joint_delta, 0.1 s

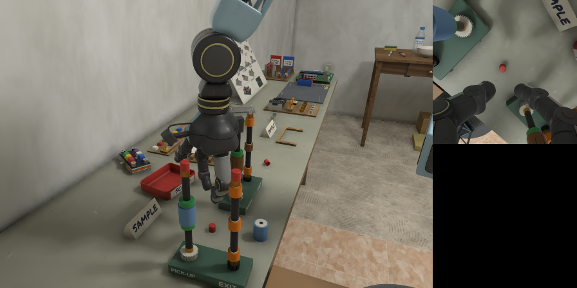R joints -40 34 -1 117 -2 27 71, 520 361 118, 4 -1 -100, 86 -51 4, 25, tips 0 -25 176, 30 125 157, 0 23 178, -30 121 160. Torso joints 527. Camera 180 830 499, 51 -74 -43, -82 -57 0

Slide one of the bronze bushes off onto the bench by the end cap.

R502450503494500559498501t500500500i500500500m500500500r500504496
